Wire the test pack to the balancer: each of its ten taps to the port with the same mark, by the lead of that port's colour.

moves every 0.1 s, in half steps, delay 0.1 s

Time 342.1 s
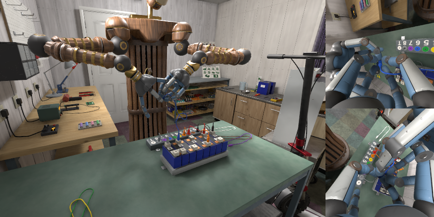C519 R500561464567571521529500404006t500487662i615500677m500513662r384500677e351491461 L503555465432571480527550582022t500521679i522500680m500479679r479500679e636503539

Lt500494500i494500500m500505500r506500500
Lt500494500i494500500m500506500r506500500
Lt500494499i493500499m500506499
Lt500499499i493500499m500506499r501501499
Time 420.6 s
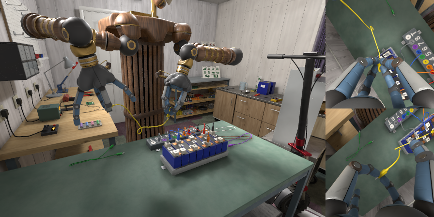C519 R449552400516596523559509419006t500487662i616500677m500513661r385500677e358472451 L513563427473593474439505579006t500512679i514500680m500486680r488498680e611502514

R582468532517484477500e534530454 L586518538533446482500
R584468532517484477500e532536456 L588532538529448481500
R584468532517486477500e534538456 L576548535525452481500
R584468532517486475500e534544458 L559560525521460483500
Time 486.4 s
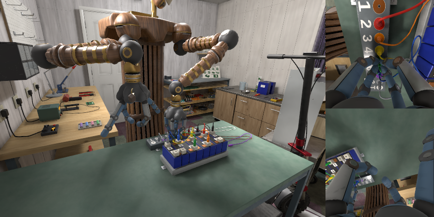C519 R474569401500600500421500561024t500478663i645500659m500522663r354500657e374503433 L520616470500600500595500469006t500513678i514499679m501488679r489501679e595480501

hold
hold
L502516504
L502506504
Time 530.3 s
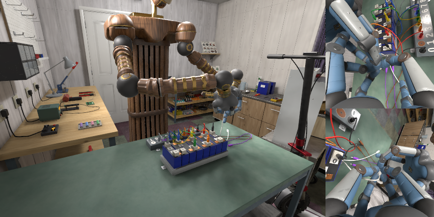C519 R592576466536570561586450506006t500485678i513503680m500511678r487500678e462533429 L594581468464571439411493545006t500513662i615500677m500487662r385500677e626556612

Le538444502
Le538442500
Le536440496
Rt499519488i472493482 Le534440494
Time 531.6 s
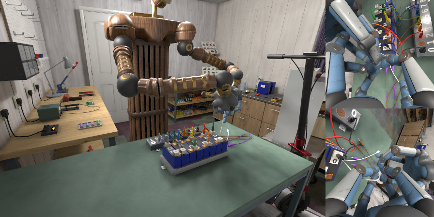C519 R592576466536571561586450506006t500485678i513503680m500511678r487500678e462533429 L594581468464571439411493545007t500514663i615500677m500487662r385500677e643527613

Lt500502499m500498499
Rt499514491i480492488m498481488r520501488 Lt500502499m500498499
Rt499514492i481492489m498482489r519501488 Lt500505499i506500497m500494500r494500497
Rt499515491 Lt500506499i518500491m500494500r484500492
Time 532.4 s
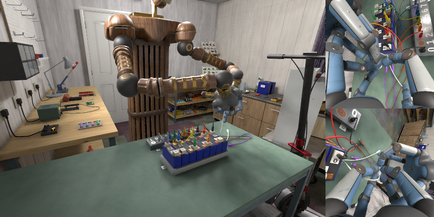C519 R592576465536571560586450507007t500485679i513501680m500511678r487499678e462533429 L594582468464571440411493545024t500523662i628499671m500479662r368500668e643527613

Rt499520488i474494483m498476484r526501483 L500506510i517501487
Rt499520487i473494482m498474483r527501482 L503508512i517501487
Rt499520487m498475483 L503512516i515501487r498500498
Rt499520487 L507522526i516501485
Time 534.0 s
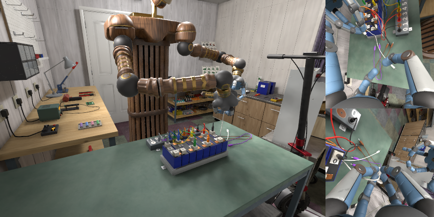C519 R592576466536571561586450507007t500485678i513501680m500511678r487499678e462534429 L614574504471582451409492540024t500522663i647500657m500479663r354500657e636503642

Rt499516490 L515604513553486472500
Rt499516490 L511592514547488474500
Rt498516490i482494490m498483490 L507576512539490476500e536500378
Rt498516490 L504554510529492481500e523504399
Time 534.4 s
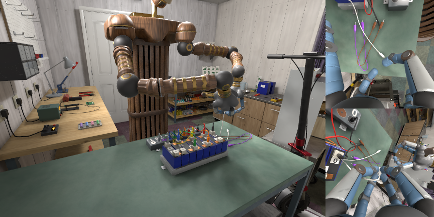C519 R592576465536571561586450506007t500485678i513501680m500511678r487499678e462533429 L618597509490598484404495529024t500522663i646500657m500479663r354500657e649496617

Rt498516490 L502536506519496485500e515504429
Rt498516490 L500518504
Rt498516490 L498504502
Rt498516490
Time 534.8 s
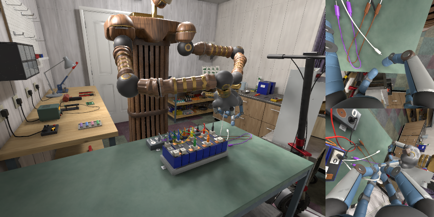C519 R592576465536571561586450507007t500485678i513501680m500511678r487499678e462533429 L619607510500600499403500525024t500522663i646500657m500479663r354500657e652497602

Rt498516491
Rt498516491 L496502500
Rt498516491i483494490 L496528498502498500500
Rt498516490r521500487 L496556498502496500500
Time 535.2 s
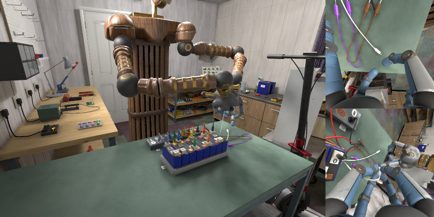C519 R592576466536571561586450507007t500485679i513501681m500511678r487499678e462534429 L619607511500600499403500525024t500522663i646500657m500479663r354500657e652497602

Rt498516490 L496566498500496500500
Rt498517490 L496566500e495544486
Rt498516490 L494558500500498498500
Rt498516490 L496546500
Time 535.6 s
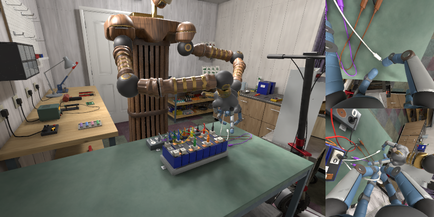C519 R592576465536571561586450506007t500485679i513501681m500511678r487499678e462534429 L619621510499600500403499523024t500522663i646500657m500479663r354500657e652507599

Rt498516490 L496532502
Rt498517490 L496522502
Rt498517490 L498518502
Rt498517490 L498514500
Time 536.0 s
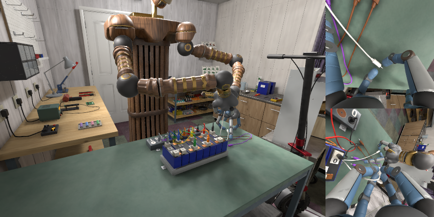C519 R592576465536571561586450507007t500485679i513501681m500511678r487499678e462534429 L619630510500600501402500522024t500522663i646500657m500479663r354500657e650513598

Rt498517490 L498508500
Rt498517490
Rt498517490
Rt498517490
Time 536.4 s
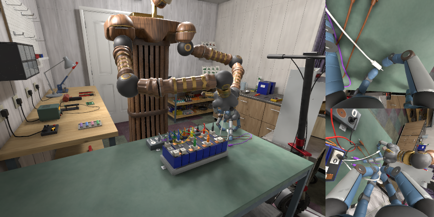C519 R592576465536571561586450507007t500485679i513501681m500511678r487499678e462534429 L619632510500600500402500522023t500522662i646500657m500479662r354500657e650515598

Rt498517490 Lt500498501m500502501
Rt498517490 L498498500500502500500t500496500m500504500
Rt498517490 Lt500496500
Rt498517490 Lt500495500m500505500
Rt498517490m497483490 Lt500495500m500505500
Rt498517490
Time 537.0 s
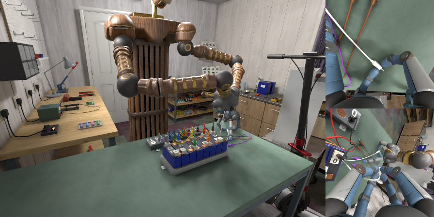C519 R592576465536571561586450507007t500485679i513501681m500511678r487499678e462534429 L619632510500600501403500523015t500517662i646500657m500483662r354500657e650514597

Rt498517490i484495491 Lt500495500m500505500
Rt498517490 Lt500499499i499500501m500503498r501500501
Rt498517490 Lt500495496i495500504m500508494r505500505
Rt498517490 Lt500492492i493500506m500514488r508500506
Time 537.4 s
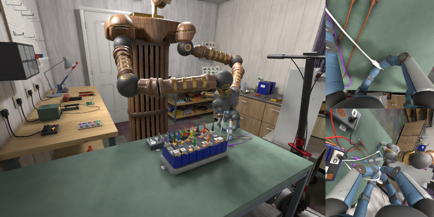C519 R592576465536571561586450507007t500485679i513501681m500511678r487499678e462534429 L619631510500600500403500523009t500514663i646500657m500486663r354500658e650514597

Rt498517490 Lt500489492i493500506m500516488r508500506
Rt498517490 Lt500490493i492500506m500515489r508500506
Rt498517490 Li492500506r508500506
Rt498517490 Li492500506r508500505
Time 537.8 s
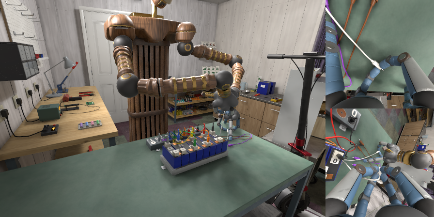C519 R592576465536571561586450507007t500485679i513501681m500511678r487499678e462534429 L619632510500600500403500523006t500513662i641500662m500487662r362500664e650514598

Rt498517490 Li492500506r508500505
Rt498517490 Lr508500505
Rt498517490 Li492500506r508500505
R490492496500506504500t498517490 L498486502e504488494
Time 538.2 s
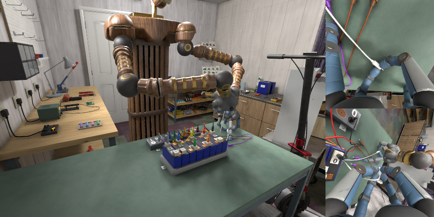C519 R592576465536571561586450507007t500485679i513501681m500511678r487499678e462534429 L619631510500600500403500523006t500513662i639500664m500487662r366500667e650514598

R477482487501514512500t498517490 L498458502e506472496
R463468476501522522500t498517490 L492434498500504502500i492500505r508500505e508460502
R450458466501530532500t498519488i481495488m497480487r524500484e477444473 L480420493498508506500i492500505r508500504e508454502
R440458459502536536500t498521486i478495486m497478485r526500482e469436471 L467408488496514510500i492500505r508500504e508450502
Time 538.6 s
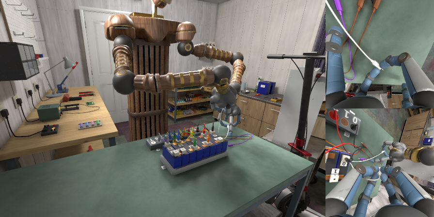C519 R587571461535575556592461494007t500485679i513501681m500511678r487499678e459529426 L618621509499600500403499525006t500513662i630500670m500487662r375500672e651508598

R432460451502540538500t498522485i476495484m497475483r528500480e463438474 L455396482495522516500i492500505r508500504e506446504
R428468449502542538500t498521486i476495485e459442478 L447390480493526520500e506448506
R430480451500546538500t498521486e463444482 L445388481491528520500e504456506
R432488451498548536500t498521486r527499481e463448486 L445388479489528521500e504464506
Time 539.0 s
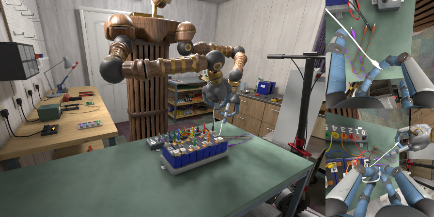C519 R572564450529584546593488464006t500485678i513502680m500511678r487499678e449516420 L608598505487599496409490541006t500513662i621500675m500487662r384500676e653496600

R430492449498548534500t498521486e461450488 L445388479489526521500e500468504
R425496447497550532500t498521486e459452490 L439392477487526521500e502478496
R423496446496550532500t498521486 L431400473485528521500e502494490
R423498446493552530500t498521486 L416418468485528521500e505512474
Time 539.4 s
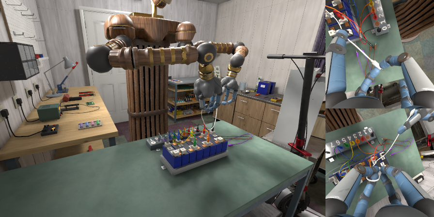C519 R557563437522592534572508431006t500485678i513502680m500511678r487499678e438505417 L595574500472595491422483560006t500513662i621500676m500487662r384500677e653488602

R425496445493552528500t498521486 L402438461483528521500e506528456
R425500447491552526500t498521486i477494486 L390460457483526521500e505544440
R430500449489554523500t498521486 L384478455481524519500e501552426
R430510451489554521500t498521486 L382490455481524519500e498560422
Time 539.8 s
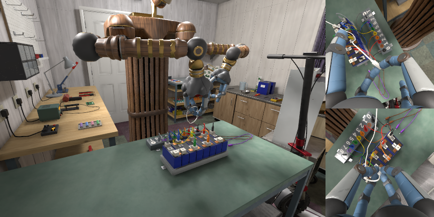C519 R541564424513597521536514408006t500485678i513502680m500511678r487499678e428494416 L573562490456589486439482577006t500513662i621500676m500487662r384500677e654492593

R430512449489554521500t498521486r528500481 L382492455481524519500e494562418
R430522449489554519500t498521486 L382492455479522517500e488562416
R430530449487554517500t498521486m498476484 L382492455477520517500e482562417
R438542459487548513500t498521486 L388494457477518515500e476560417
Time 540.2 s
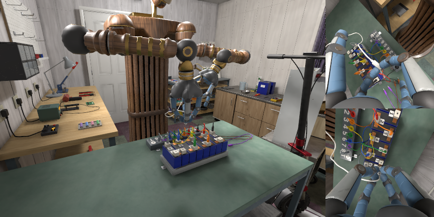C519 R526568412505600508493508401006t500485678i513502680m500511678r488499678e419487416 L547560479443580483456488589006t500513662i621500676m500487662r384500677e653504575

R452550468486538509500t498521486 L398494463479516515500e474552425
R471552481492524506500t498521486 L419494472483514513500e475546441
R488550493t498521486 L445498481488510509500e482534459
R498536500t498519488i481494489m497480487r524499484 L469498489492504504500
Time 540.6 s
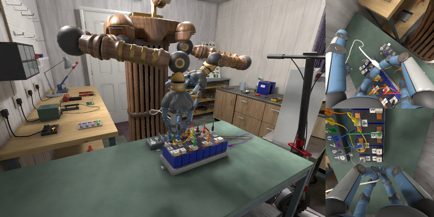C519 R517579404500600500469500405006t500485678i513502680m500511678r488499678e415488417 L527558471434572480468497595006t500513662i621500676m500487662r384500677e649514559

R500514504t498516490i485494491m497484490r520499487
R498500504498500500500t498516491i485494492r521499487
Rt498516491m497483490
Rt498517490 L498500502
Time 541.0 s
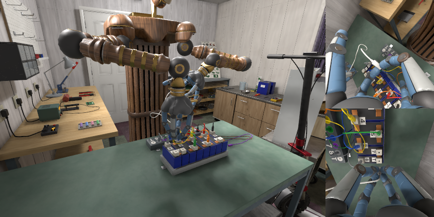C519 R517583404500600500469500405007t500485679i514501681m500511678r487499678e415491417 L525558470433571479469499595006t500513662i621500676m500487662r384500677e648516556

Rt498517489
Rt498517489
R502498502t498517489 L500502500
Rt498517489
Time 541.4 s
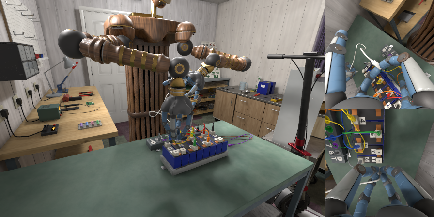C519 R517583404500600500469500405007t500485678i514501681m500511678r487499678e415491417 L525559470433571479468499595006t500513662i621500676m500487662r384500677e648516556

Rt498517489
Rt498517489
Rt498517489
R498500502t498517489
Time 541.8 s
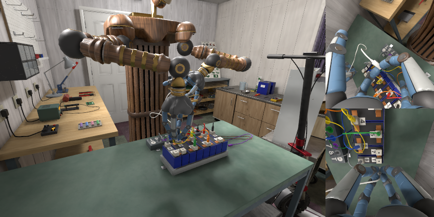C519 R517583404500600500469500405007t500485678i514501681m500511678r487499678e415491417 L525559470433571479468499595006t500513662i621500676m500487662r384500677e648516556

Rt498517489
R498502502t498517489
R500512502t498517489
R500526504t498517490
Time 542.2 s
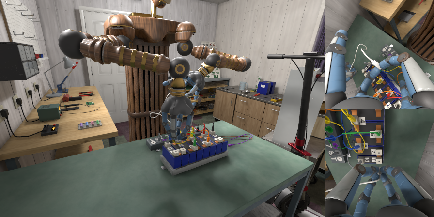C519 R517583404500600500469500405007t500485678i514501681m500511678r487499678e415491417 L525559470433571479468499595006t500513662i621500676m500487662r384500677e648516556

R500532504t498517490
R500532502500498498500t498517490
R500530502t498517489
R500524502t498517489
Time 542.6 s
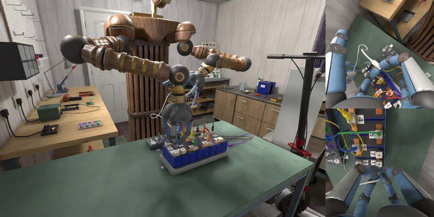C519 R517591405500600500470500405007t500485678i514501681m500511678r487499678e416496417 L525559470433571479468499595006t500513662i621500676m500487662r384500677e648516556

R500516504t498517489
R500510502t498517490
R500508502t498517490
R498508502t498517490
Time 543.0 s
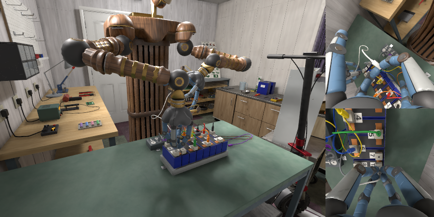C519 R518594405501600500470500405007t500485678i514501681m500511678r487499678e416499417 L525559470433571479468499595006t500513662i621500676m500487662r384500677e648516556

Rt498517490
Rt498519488i482495489m497480487r523499484
Rt498521487i479495487m497478486r526499482
Rt498522485i476495485m497475483r528499480
R498504502t498521486
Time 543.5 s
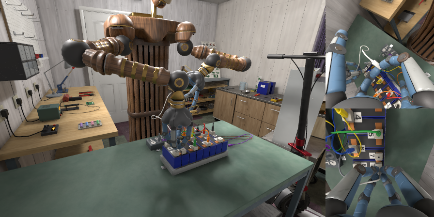C519 R518595405501600500470500405006t500485678i513501680m500511678r488499678e416500417 L525559470433571479468499595006t500513662i621500676m500487662r384500677e648516556

R498508504t498521487m497476484r527499482
R498514504t498521487r526499483
R498520504t498521487e508508500
R498524504t498521487
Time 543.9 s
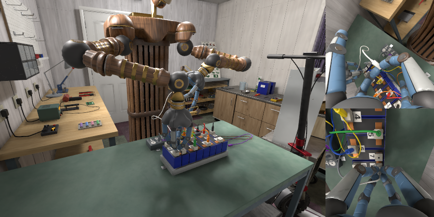C519 R518596405501600500470500405006t500485678i513502680m500511678r488499678e416500418 L525559470433571479468499595006t500513662i621500676m500487662r384500677e648516556

R498530504t498521486i477495486
R498532502t500519489i469498479m500474482r526501483
R498530502
hold
